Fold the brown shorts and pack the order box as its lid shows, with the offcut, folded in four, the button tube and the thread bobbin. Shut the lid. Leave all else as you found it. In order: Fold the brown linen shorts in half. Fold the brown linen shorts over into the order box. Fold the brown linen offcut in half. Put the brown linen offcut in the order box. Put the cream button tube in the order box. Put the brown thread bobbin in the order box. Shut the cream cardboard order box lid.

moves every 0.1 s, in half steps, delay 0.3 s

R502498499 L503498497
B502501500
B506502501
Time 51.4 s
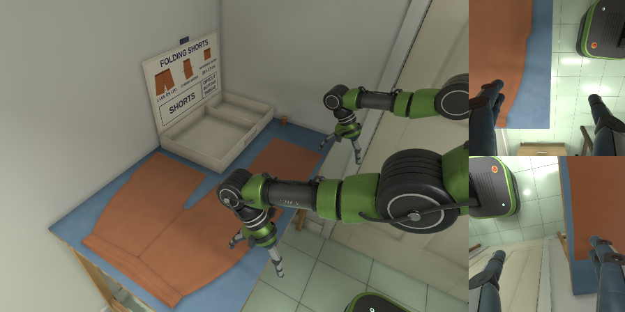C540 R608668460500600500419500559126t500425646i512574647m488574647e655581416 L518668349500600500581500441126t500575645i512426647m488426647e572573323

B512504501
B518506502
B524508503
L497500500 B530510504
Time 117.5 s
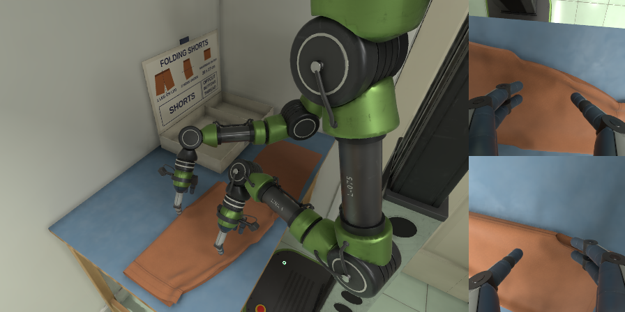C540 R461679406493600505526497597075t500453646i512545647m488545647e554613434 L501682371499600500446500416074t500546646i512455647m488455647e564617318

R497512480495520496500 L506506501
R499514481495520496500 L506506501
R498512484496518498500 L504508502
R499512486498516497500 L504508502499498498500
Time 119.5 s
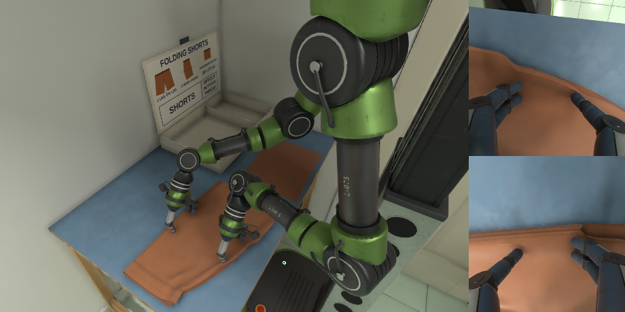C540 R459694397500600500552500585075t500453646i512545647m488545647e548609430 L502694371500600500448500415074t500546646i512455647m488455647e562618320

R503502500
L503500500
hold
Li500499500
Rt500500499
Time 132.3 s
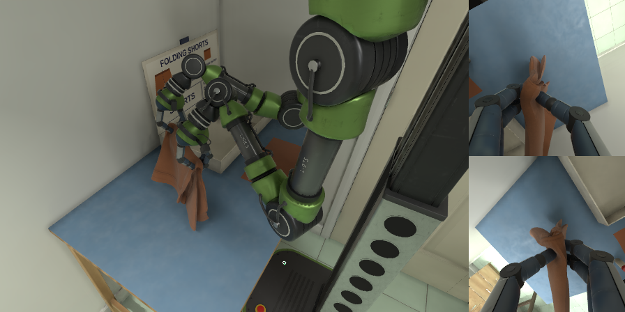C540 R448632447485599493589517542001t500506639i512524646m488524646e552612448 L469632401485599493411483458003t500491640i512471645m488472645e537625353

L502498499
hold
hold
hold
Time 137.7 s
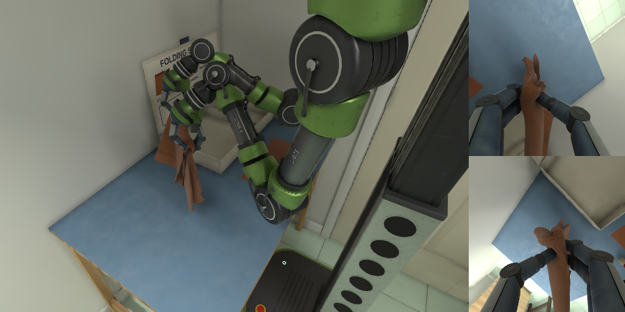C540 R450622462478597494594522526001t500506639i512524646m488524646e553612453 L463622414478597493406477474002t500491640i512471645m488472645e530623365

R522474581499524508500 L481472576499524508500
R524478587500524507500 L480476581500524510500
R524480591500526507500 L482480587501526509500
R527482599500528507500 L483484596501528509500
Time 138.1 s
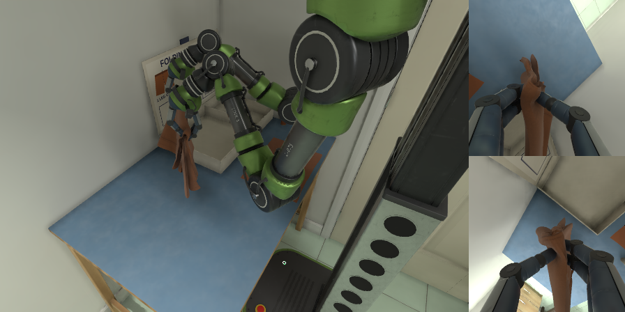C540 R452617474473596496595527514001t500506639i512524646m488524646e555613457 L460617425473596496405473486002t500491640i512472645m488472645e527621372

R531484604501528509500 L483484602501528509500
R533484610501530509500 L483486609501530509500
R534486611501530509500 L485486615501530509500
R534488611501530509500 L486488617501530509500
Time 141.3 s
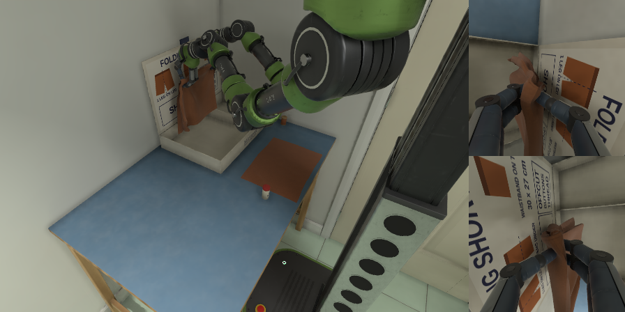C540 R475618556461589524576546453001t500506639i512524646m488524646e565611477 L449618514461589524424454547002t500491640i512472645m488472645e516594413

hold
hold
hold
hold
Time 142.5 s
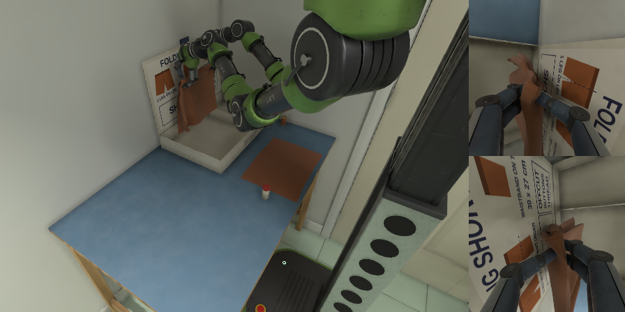C540 R475618557461589524576546453001t500506639i512524646m488524646e565611477 L449618514461589524424455547002t500491640i512472645m488472645e515594413

R475540513502500506500 L474540512504500505500
R477546512 L475546510
R481552509 L480552507502500503500
R485556506502500503500 L485556506502500503500
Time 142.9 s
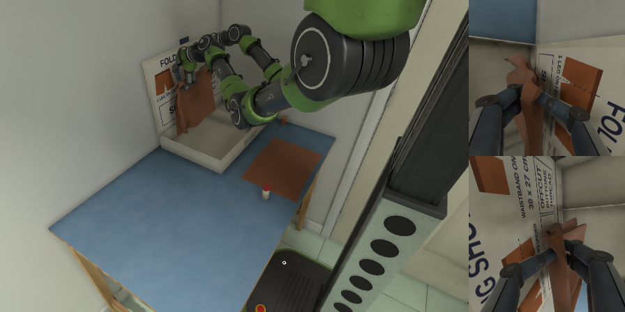C540 R471623559460588525575547454001t500506639i512524646m488524646e564610478 L445623517460588525425453547002t500491640i512472645m488472645e514592415

R488558504 L488560504502500503500
R492560503502500503500 L491560501
R494554502 L494554499
R497548500 L499546498501500502500
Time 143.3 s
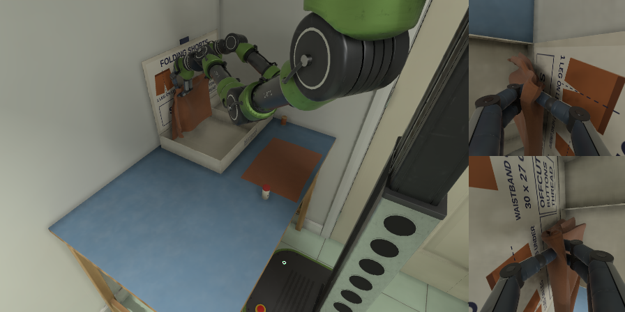C540 R468633561459587525574549454001t500506639i512524646m488524646e564610478 L442633519458587526426451546002t500491640i512472645m488472645e512589416

R504532495 L505534494
R511522492 L510522490500500500500
R516514488500500500500 L515514487
R518512487499500498500 L518510484499500498500
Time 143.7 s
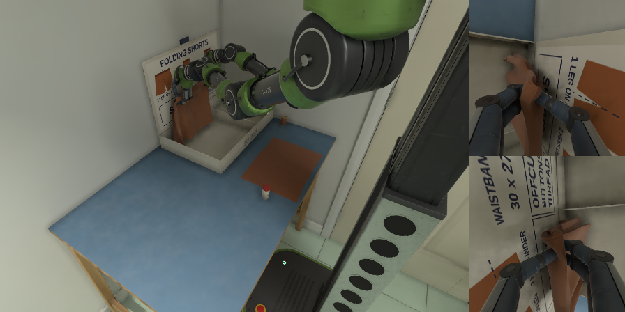C540 R467642561458587526574549454001t500506639i512524646m488524646e564611477 L441642519458587526426450545002t500491640i512472645m488472645e511587418

R519512486498500497500 L520514483498500497500
R521514485 L521514485498500497500
R523518484499500496500 L523518484496500495500
R524522482498500494500 L524520482
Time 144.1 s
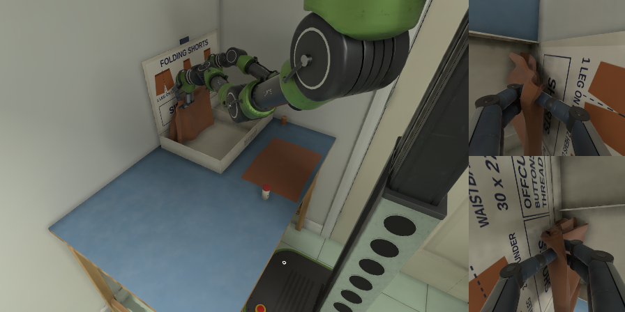C540 R470645560458587525574549454001t500506639i512524646m488524646e566612475 L443645517458587525426451546002t500491640i512472645m488472645e513589416

R527522483 L526522481496502495500
R529522482496500495500 L529524479498502494500
R530526480496500495500 L531526478498500494500
R529528479495500494500 L531528478498500494500
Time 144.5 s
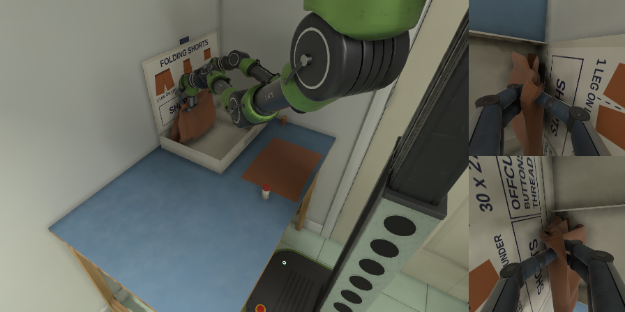C540 R473648558461589524576546454001t500506639i512524646m488524646e569614473 L447649515461589524424454547002t500491640i512472645m488472645e515592414

R532532479495500494500 L531530478495500494500
R534534478495500494500 L532534476494500492500
R535536477496500491500 L534536475494500492500
R535538477496500491500 L536538474494500492500
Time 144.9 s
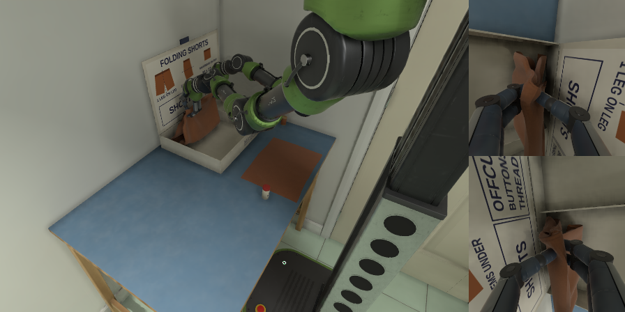C540 R478653554464591522577542453001t500506639i512524646m488524646e572616471 L452654512464590522423457548002t500491640i512472645m488472645e517596411

R537540476495500489500 L537538476496500491500
R535540477494500492500 L537540476496500491500
R535540477494500492500 L536542474494500492500
R535540477494502492500 L534540475493500490500
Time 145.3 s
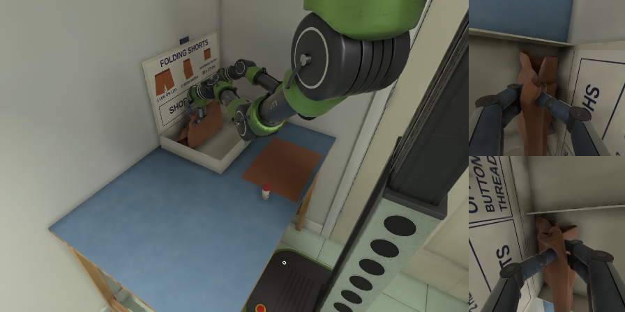C540 R484660551468593519579537452001t500506639i512524646m488524646e575618468 L458660509468593519421463549002t500491639i512472645m488472645e519599409

R535540477495502489500 L535542477493500490500
R537542476495500489500 L535542477495500489500
R535540477495500489500 L537542476495500489500
R535540477493500490500 L534540475495500489500
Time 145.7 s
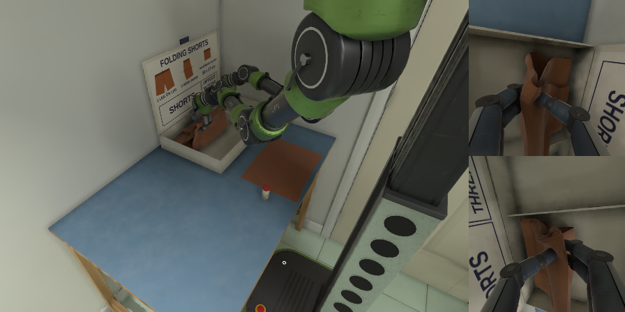C540 R490667547473595516581531450000t500506638i512524646m488524646e578619465 L464668505473595516419469550002t500491639i512472645m488472645e521601407

R534538478493500490500 L532538476494500492500
R532538479494500492500 L531536478494500492500
R530534480496500491500 L531534478494500492500
R530532480496500491500 L529532479496500491500
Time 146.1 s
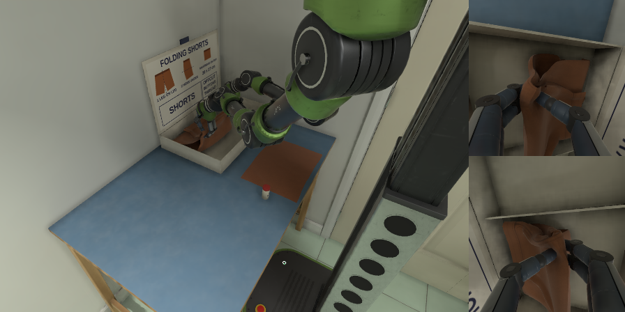C540 R496675544479597513582525449000t500506638i512524646m488524646e580621463 L469675501479597513417475551002t500491639i512472645m488472645e522603405

R529530482496500491500 L527530480496500491500
R527528483495500494500 L526528481497502492500
R525526484495500494500 L524526482495502494500
R524524485496500495500 L523526484495500494500
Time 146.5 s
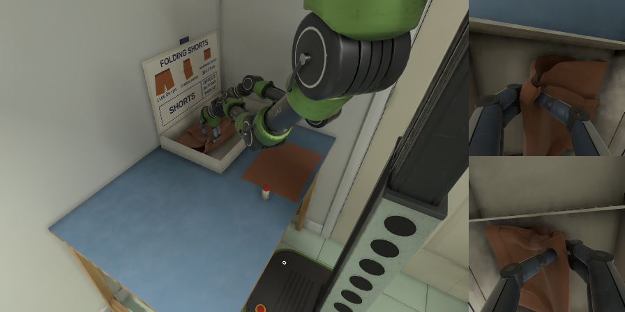C540 R501681541484598510584519448000t500506638i512524646m488524646e582621461 L474681498483598510416481551002t500491639i512472646m488472645e523604404

R521522485498500494500 L521524485
R519522486498500494500 L519520486498500494500
R518518487 L518518487
R515516489498500497500 L516514488499500496500
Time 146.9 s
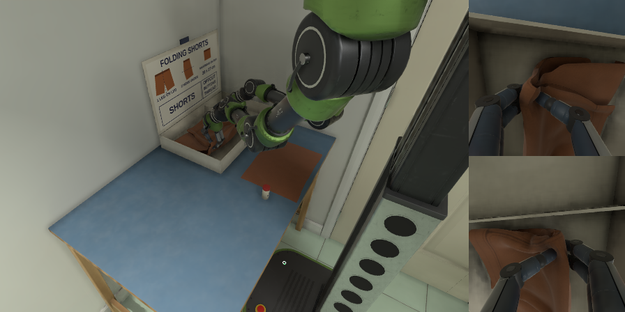C540 R504685538487599508584515448000t500506638i512524646m488524646e583622460 L478685496487599508416485552001t500491639i512472646m488472645e524604404

R511510492 L510510490498500497500
R506504495499500498500 L505504494
hold
hold
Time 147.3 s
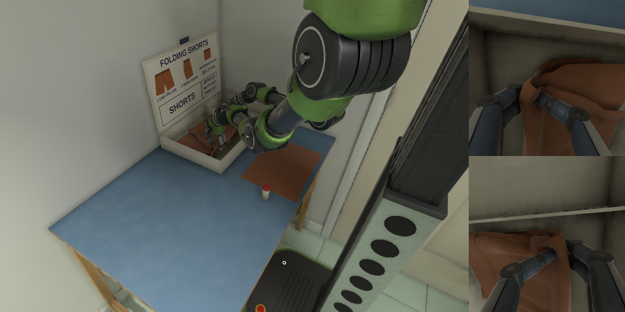C540 R507688537489599507585513448000t500506638i512524646m488524646e584622459 L481689494489599507416487552001t500491639i512472646m488472645e525605403

hold
R494490502501500502500 L496490501501500502500
R489480505502500503500 L490482503504500505500
R481472509504500505500 L483472507505500506500
R478468511505500506500 L480468510506500508500
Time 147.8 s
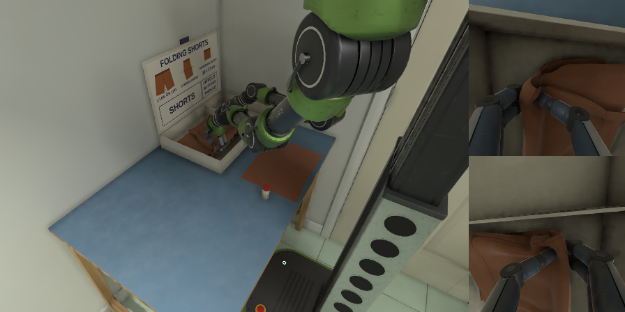C540 R507689537489599506585512448000t500506638i512524646m488524646e584622459 L481689494490599506415488552001t500491639i512472646m488472645e525605404

R475464513506500508500 L475462513504500509500
R473460514505500511500 L471458514505500511500
R470454517507500512500 L467454516505500511500
R469450518507500512500 L467452516508500511500
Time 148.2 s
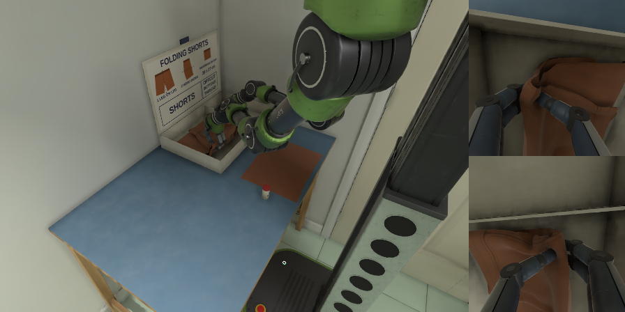C540 R504685539487599508584516448000t500506638i512524646m488524646e583622460 L478685496486599509416484552001t500491639i512472645m488472645e524605403

R464446519507500512500 L464446519508500511500
R463442520508500514500 L463444520509500513500
R459438522509500516500 L459438522509502516500
R458434523509500516500 L458436523509502516500
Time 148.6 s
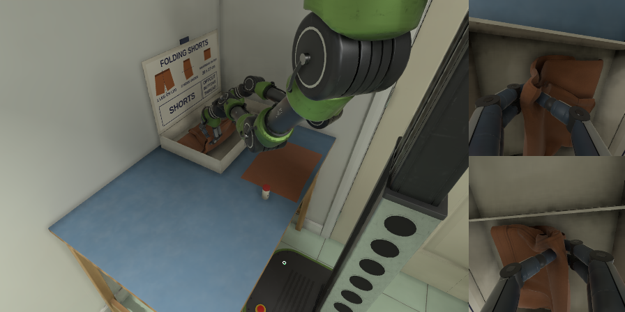C540 R499677542480597512583523449000t500506638i512524646m488524646e582621461 L473677499480597512417477551002t500491639i512472645m488472645e523605404

R456430525510500517500 L456430525510500517500
R454428526512500516500 L454428526510500517500
R454428526512500516500 L453428524510500517500
R454428526510502517500 L455428523510500517500
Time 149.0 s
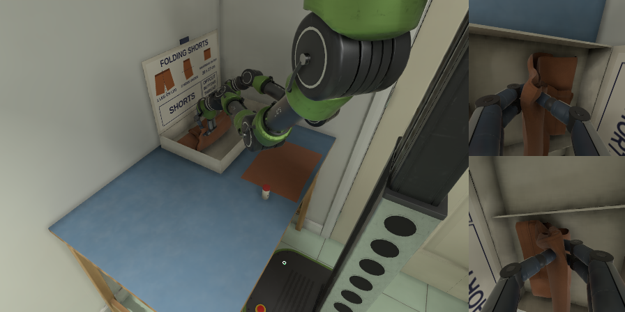C540 R492668546472595516581532451001t500506638i512524646m488524646e579620464 L466668504473595517420468550002t500491639i512472645m488472645e522603405

R454430526509502516500 L455430523509500516500
R458434523509500516500 L458432523509500516500
R459436522508500514500 L459436522508500514500
R461438521508500514500 L461440521509500513500
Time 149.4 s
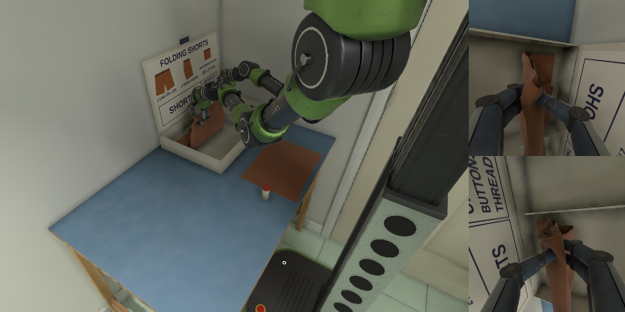C540 R484656551464590522577543453001t500506639i512524646m488524646e576619467 L458656509464590522423457548002t500491639i512472645m488472645e520601407

R463442520508500511500 L463442520508500511500
R464444519508500511500 L463446517508500511500
R467450516507500510500 L467450516505500511500
R469452515505500511500 L471452514505500511500
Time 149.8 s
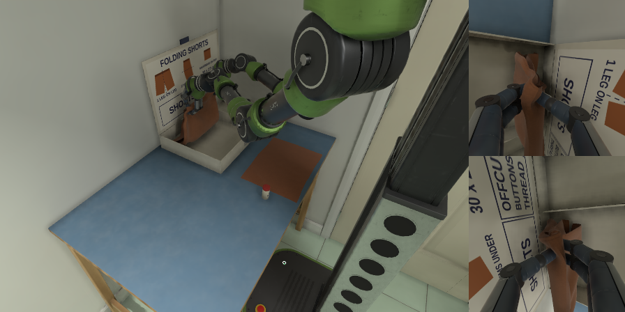C540 R477646556457586526573551455001t500506639i512524646m488524646e572616470 L451646513457586527427449545002t500491639i512472645m488472645e518598410

R475458513504500509500 L475458513506500508500
R478462511505500506500 L478464511505500506500
R486474505504500505500t500516490 L486474505
hold
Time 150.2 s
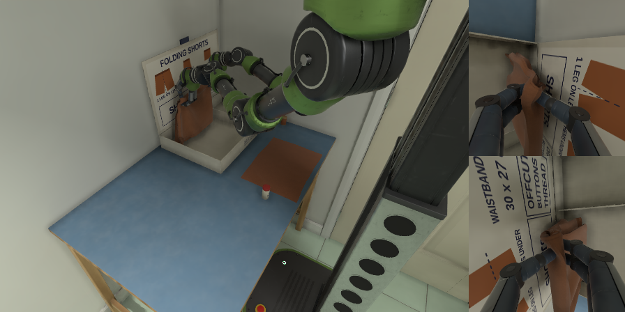C540 R471638559452583529570556457001t500506639i512524646m488524646e569614473 L445638517452583529430444544002t500491639i512472645m488472645e516595412

L498492497501500502500
hold
Rt500516489i500478492
hold
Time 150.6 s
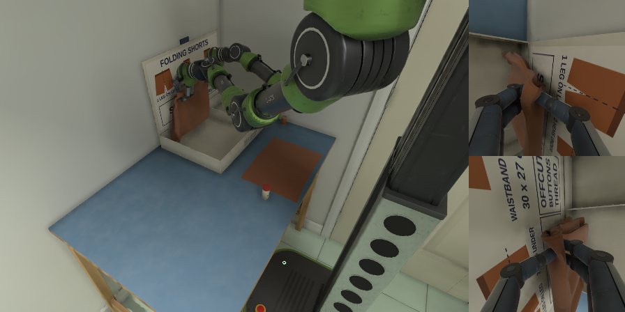C540 R468634561450581531569559457001t500506639i512524646m488524646e568614474 L442634518450581531431442543002t500491639i512472645m488472645e515594413

hold
hold
hold
R500496497
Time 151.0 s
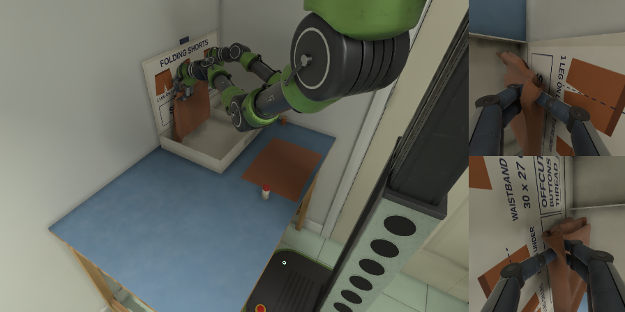C540 R468634561450581531569559458001t500506639i512524646m488524646e568614474 L442634518450581531431441542002t500491639i512472645m488472645e515594413

hold
hold
hold
hold
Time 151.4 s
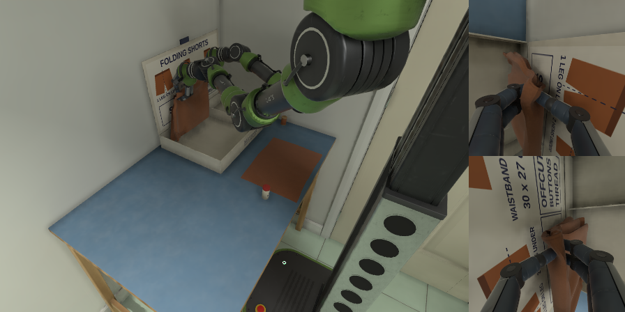C540 R468634561450581531569559458001t500506639i512524646m488524646e568614474 L442634518450581531431441542002t500491639i512472645m488472645e515594413

hold
hold
hold
hold
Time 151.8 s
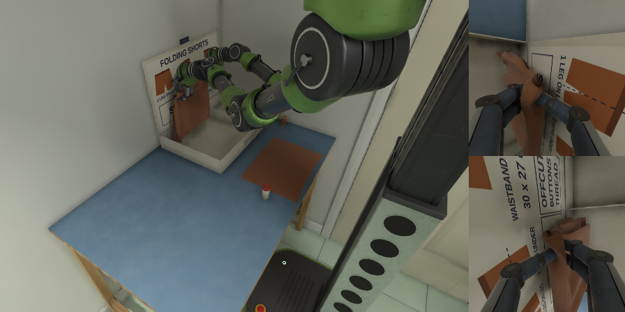C540 R468634561450581531569559458001t500506639i512524646m488524646e568614474 L442634518450581531431441542002t500491639i512472645m488472645e515594413

hold
hold
hold
hold
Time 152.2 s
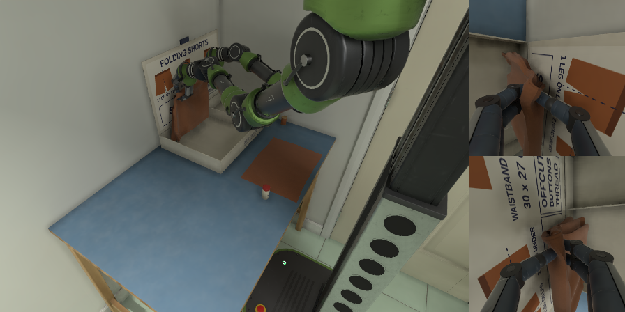C540 R468634561450581531569559458001t500506639i512524646m488524646e568614474 L442634518450581531431441542002t500491639i512472645m488472645e515594413

hold
hold
hold
hold
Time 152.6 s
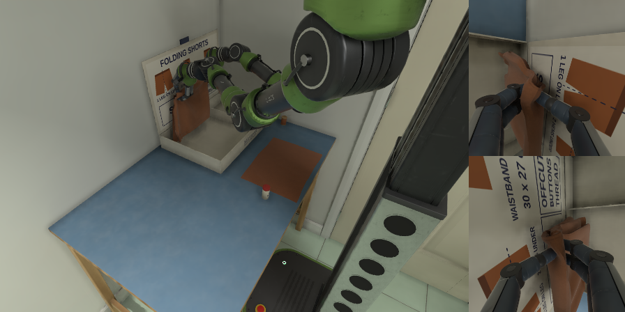C540 R468634561450581531569559458001t500506639i512524646m488524646e568614474 L442634518450581531431441542002t500491639i512472645m488472645e515594413

hold
hold
hold
hold
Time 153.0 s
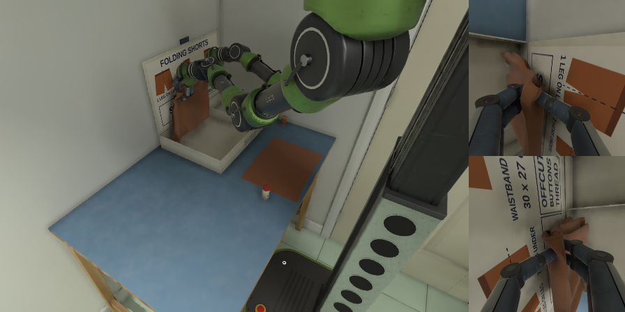C540 R468634561450581531569559458001t500506639i512524646m488524646e568614474 L442634518450581531431441542002t500491639i512472645m488472645e515594413

hold
hold
hold
R499502498 L499502496
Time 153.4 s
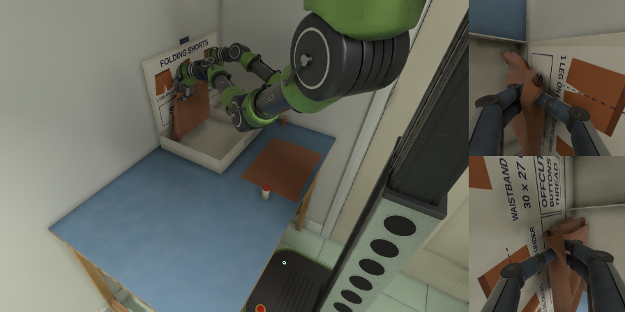C540 R468634561450581531569559458001t500506639i512524646m488524646e568614474 L442634518450581531431441542002t500491639i512472645m488472645e515594413

R497508500501500502500 L496508498501500502500
R494514502 L494514499
R492516503502500503500 L491518501
R491518504 L490520503502500503500
R491522504502500503500 L490522503
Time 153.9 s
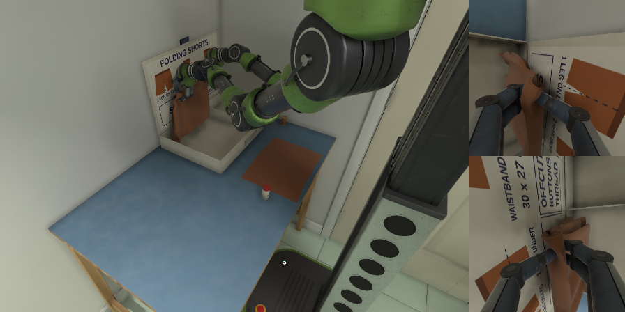C540 R468636561450581531569559458001t500506639i512524646m488524646e568613474 L442636519450581531431441542002t500491639i512472645m488472645e515593414

R490522503 L490522503502500503500
R491522501502500503500 L491520501
R491518501 L493518500502500503500
R494514502 L494514499
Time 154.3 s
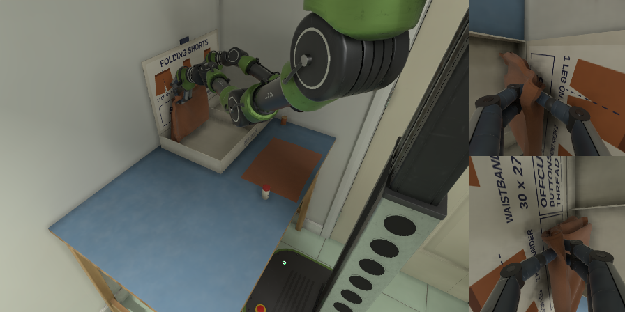C540 R466640562449580532568560458001t500506639i512524646m488524646e567613475 L440640520448580532432440542002t500491639i512472645m488472645e513590416

hold
hold
R500498497
R507498492 L509498491
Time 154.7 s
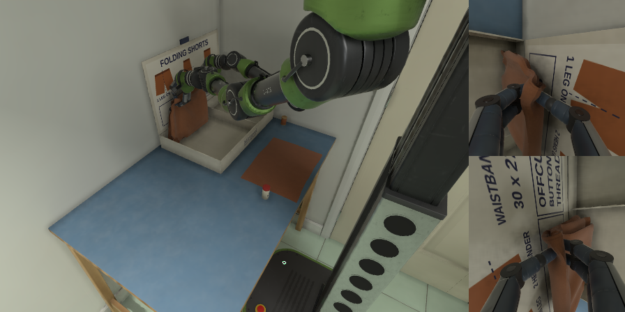C540 R465643563448579532568561459001t500506639i512524646m488524646e566612475 L438643521448579532433438541002t500491639i512472645m488472645e512587418

R538508475 L538508475499500498500
R575522453499500498500 L573522451498500497500
R600540437495500494500 L601540434495500494500
R608554431492500489500 L610554427493500490500
